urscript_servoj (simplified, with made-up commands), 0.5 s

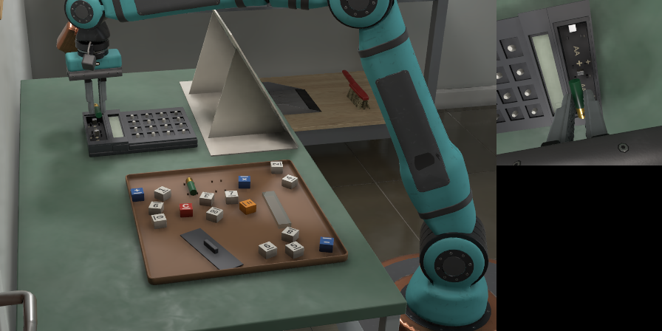R joints 23 19 83 0 78 61, 787 -307 69, 0 1 -100, 100 10 0, 13. Base. Camera 821 1364 791, -19 -86 -46, -98 21 2
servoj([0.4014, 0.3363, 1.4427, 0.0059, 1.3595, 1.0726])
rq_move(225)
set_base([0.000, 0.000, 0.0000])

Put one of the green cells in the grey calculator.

servoj([0.4059, 0.3535, 1.4458, 0.0006, 1.3388, 1.1306])
rq_move(255)
